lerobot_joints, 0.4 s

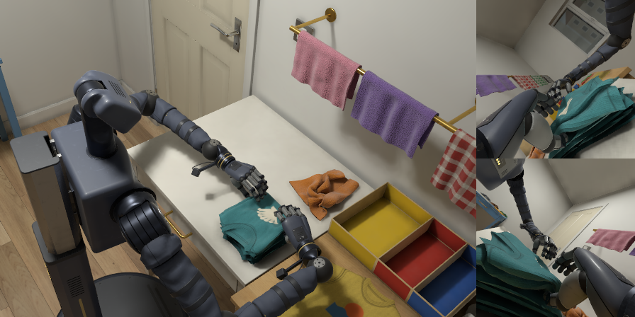R joints 20 47 -10 86 133 -77 -88, 499 -239 880, 21 74 -64, -2 66 75, 47, tips 15 16 124, 21 78 125, 4 77 125, -13 78 121, -28 81 109. L joints 64 34 -88 105 -17 4 74, 480 -106 877, 26 -70 -67, -3 68 -73, 48, tips 15 -15 124, 21 -78 126, 4 -78 125, -12 -78 122, -28 -80 109. Torso joints 595. Base. Camera -176 -990 2095, 40 60 -69, 86 -50 6
{"right_j1.pos": 20.1, "right_j2.pos": 46.9, "right_j3.pos": -10.4, "right_j4.pos": 86.4, "right_j5.pos": 132.7, "right_j6.pos": -77.4, "right_j7.pos": -87.8, "right_grip.pos": 48, "right_thumb_x.pos": 15.2, "right_thumb_y.pos": 16.0, "right_thumb_z.pos": 124.3, "right_index_x.pos": 21.0, "right_index_y.pos": 77.6, "right_index_z.pos": 125.1, "right_middle_x.pos": 3.9, "right_middle_y.pos": 77.4, "right_middle_z.pos": 125.1, "right_ring_x.pos": -12.7, "right_ring_y.pos": 77.9, "right_ring_z.pos": 121.4, "right_little_x.pos": -27.9, "right_little_y.pos": 80.7, "right_little_z.pos": 109.0, "left_j1.pos": 64.4, "left_j2.pos": 33.7, "left_j3.pos": -87.6, "left_j4.pos": 105.1, "left_j5.pos": -17.5, "left_j6.pos": 4.4, "left_j7.pos": 74.1, "left_grip.pos": 50, "left_thumb_x.pos": 14.8, "left_thumb_y.pos": -15.0, "left_thumb_z.pos": 124.5, "left_index_x.pos": 20.6, "left_index_y.pos": -78.0, "left_index_z.pos": 125.6, "left_middle_x.pos": 3.8, "left_middle_y.pos": -77.9, "left_middle_z.pos": 125.1, "left_ring_x.pos": -12.3, "left_ring_y.pos": -77.8, "left_ring_z.pos": 121.7, "left_little_x.pos": -28.0, "left_little_y.pos": -79.9, "left_little_z.pos": 109.0, "t1.pos": 595.3, "forward.pos": 0.0, "left.pos": 0.0, "turn_left.pos": 0.0}

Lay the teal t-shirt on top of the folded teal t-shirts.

{"right_j1.pos": 20.8, "right_j2.pos": 48.1, "right_j3.pos": -9.3, "right_j4.pos": 82.6, "right_j5.pos": 134.0, "right_j6.pos": -81.2, "right_j7.pos": -87.8, "right_grip.pos": 49, "right_thumb_x.pos": 15.1, "right_thumb_y.pos": 16.1, "right_thumb_z.pos": 124.3, "right_index_x.pos": 21.2, "right_index_y.pos": 78.2, "right_index_z.pos": 125.5, "right_middle_x.pos": 4.0, "right_middle_y.pos": 77.5, "right_middle_z.pos": 125.1, "right_ring_x.pos": -12.7, "right_ring_y.pos": 78.0, "right_ring_z.pos": 121.4, "right_little_x.pos": -27.9, "right_little_y.pos": 80.7, "right_little_z.pos": 108.9, "left_j1.pos": 64.0, "left_j2.pos": 37.7, "left_j3.pos": -87.1, "left_j4.pos": 107.0, "left_j5.pos": -16.4, "left_j6.pos": 6.6, "left_j7.pos": 74.6, "left_grip.pos": 50, "left_thumb_x.pos": 14.8, "left_thumb_y.pos": -15.0, "left_thumb_z.pos": 124.0, "left_index_x.pos": 20.8, "left_index_y.pos": -78.7, "left_index_z.pos": 125.5, "left_middle_x.pos": 3.9, "left_middle_y.pos": -77.6, "left_middle_z.pos": 125.8, "left_ring_x.pos": -12.2, "left_ring_y.pos": -77.9, "left_ring_z.pos": 121.7, "left_little_x.pos": -27.9, "left_little_y.pos": -79.9, "left_little_z.pos": 108.9, "t1.pos": 595.2, "forward.pos": 0.0, "left.pos": 0.0, "turn_left.pos": 0.0}
